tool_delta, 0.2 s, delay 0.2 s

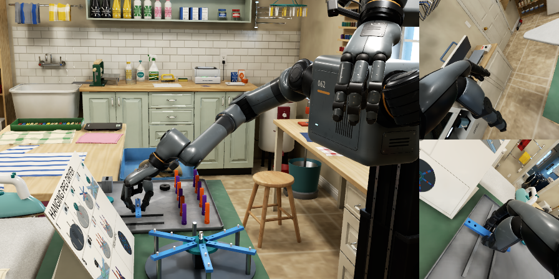R -204 541 1311, -2 100 0, -99 -2 -14, 11, tips 16 33 123, 25 59 125, 6 60 124, -13 40 60. L 228 126 720, 1 100 0, 47 0 88, 96, tips 17 13 122, 29 -106 123, 6 -107 125, -18 -107 121. Base. Camera 605, 0 24 97, 100 -2 0

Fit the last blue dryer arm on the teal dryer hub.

R569441471500499499489t503519493i499490496m500491496r500501497 L499500500 B500500500
